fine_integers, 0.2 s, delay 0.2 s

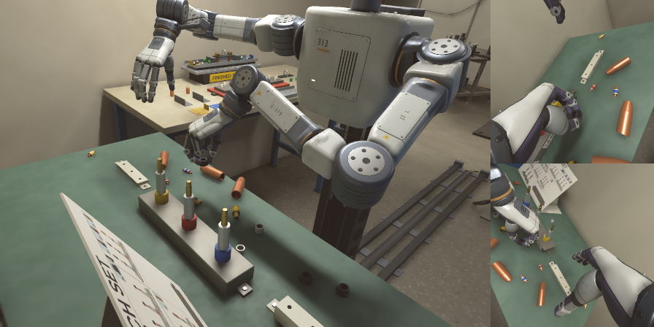R 465 -302 231, 0 0 -100, 86 50 0, 96, tips 15 -12 123, 21 106 124, 4 106 125, -13 107 122, -28 104 102. L 450 -119 106, 0 0 -100, -87 49 0, 12, tips 15 -33 125, 25 -60 126, 6 -61 125, -10 -42 57, -22 -41 51. Base. Camera 879 488 502, -60 -64 -48, -75 66 7
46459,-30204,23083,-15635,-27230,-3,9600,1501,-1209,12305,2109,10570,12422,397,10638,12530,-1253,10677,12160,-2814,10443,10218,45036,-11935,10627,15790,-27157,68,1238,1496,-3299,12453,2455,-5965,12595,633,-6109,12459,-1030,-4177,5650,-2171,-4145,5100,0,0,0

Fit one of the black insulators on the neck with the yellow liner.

46483,-30184,23088,-15634,-27230,-1,9600,1492,-1200,12307,2112,10562,12425,393,10631,12533,-1256,10666,12164,-2815,10434,10224,53407,-10897,16650,15789,-27146,25,0,1681,-4374,12161,2252,-5152,12389,633,-5707,12358,-1055,-4261,5559,-2143,-4180,5052,-9,-1,0
